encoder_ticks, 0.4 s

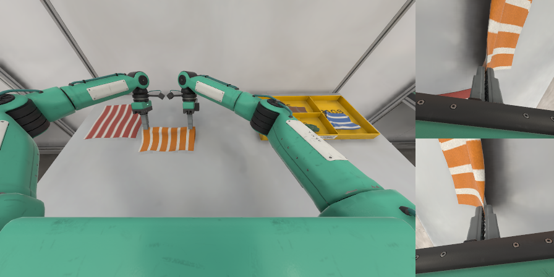R joints 77 -4 -79 50 98 -108 -34, 594 86 853, -52 0 -86, 86 1 -52, 3. L joints 87 41 -99 76 108 -104 -53, 592 302 853, -51 -1 -86, -86 -1 51, 3. Torso joints 569. Base. Head 0 52. Camera 132 2 1352, 61 0 -79, 0 -100 0
2920,1998,1145,2612,3163,820,1664,3,3033,2511,925,2910,3280,870,1442,3,569,0,0,2048,2048,2639

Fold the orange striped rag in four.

2922,1912,1140,2397,3168,768,1546,6,3009,2446,918,2781,3302,808,1385,5,569,0,0,2048,2049,2639
